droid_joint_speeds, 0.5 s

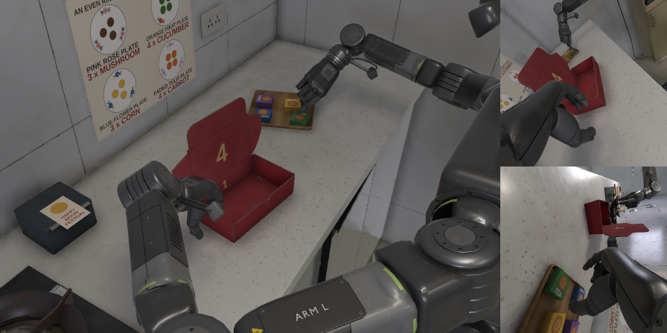R joints 54 53 -35 64 106 -80 -121, 569 -383 73, 57 15 -81, -25 97 0, 43, tips 15 7 125, 15 87 126, 6 43 74, -10 40 66, -21 39 59. L joints 83 59 -80 100 117 -59 -48, 461 182 121, 2 -14 -99, -17 98 -14, 40, tips 15 -19 124, 24 -74 125, 6 -74 125, -10 -40 66, -21 -39 60. Torso joints 276. Base. Camera 14 676 777, 45 -65 -62, -82 -57 0

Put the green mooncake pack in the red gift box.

[0.00, -0.02, 0.00, -0.05, -0.01, 0.00, -0.04, 0.52, 0.000, 0.000, 0.000, -0.001, -0.004, 0.000, 0.000, 0.000, 0.000, 0.000, 0.000, 0.000, 0.000, 0.000, 0.000, 0.00, 0.00, 0.00, 0.00, 0.00, 0.00, 0.00, 0.58, 0.000, 0.000, 0.000, 0.000, 0.000, 0.000, 0.000, 0.000, 0.000, 0.000, 0.000, 0.000, 0.000, 0.000, 0.000, 0.000, 0.000, 0.000, 0.000]
